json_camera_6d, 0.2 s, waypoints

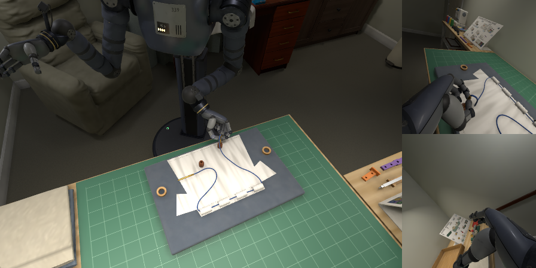R -540 -183 668, 16 88 -45, -97 7 -21, 96, tips 15 -12 123, 21 106 124, 4 106 125, -13 107 122, -28 104 102. L 79 29 920, 8 100 -3, -99 7 -15, 0, tips 17 -39 105, 20 -53 107, 6 -45 62, -10 -43 56, -22 -41 51. Base. Camera 817, 0 -61 -79
{"right": {"position": [-0.540, -0.183, 0.668], "rotation": [0.154, -0.468, -0.870, -0.975, 0.072, -0.211], "gripper": 0.096, "thumb": [0.015, -0.012, 0.123], "index": [0.021, 0.106, 0.124], "middle": [0.004, 0.106, 0.125], "ring": [-0.013, 0.107, 0.122], "little": [-0.028, 0.104, 0.102]}, "left": {"position": [0.079, 0.029, 0.920], "rotation": [0.147, -0.043, -0.988, -0.986, 0.070, -0.149], "gripper": 0.000, "thumb": [0.017, -0.039, 0.105], "index": [0.020, -0.053, 0.107], "middle": [0.006, -0.045, 0.062], "ring": [-0.010, -0.043, 0.056], "little": [-0.022, -0.041, 0.051]}, "base": [0.000, 0.000, 0.000]}

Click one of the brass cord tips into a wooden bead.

{"right": {"position": [-0.540, -0.183, 0.668], "rotation": [0.154, -0.468, -0.870, -0.975, 0.072, -0.211], "gripper": 0.096, "thumb": [0.015, -0.012, 0.123], "index": [0.021, 0.106, 0.124], "middle": [0.004, 0.106, 0.125], "ring": [-0.013, 0.107, 0.122], "little": [-0.028, 0.104, 0.102]}, "left": {"position": [0.079, 0.030, 0.923], "rotation": [0.138, -0.053, -0.989, -0.987, 0.074, -0.142], "gripper": 0.000, "thumb": [0.020, -0.057, 0.094], "index": [0.023, -0.037, 0.096], "middle": [0.006, -0.045, 0.062], "ring": [-0.010, -0.043, 0.056], "little": [-0.021, -0.041, 0.051]}, "base": [0.000, 0.000, 0.000]}
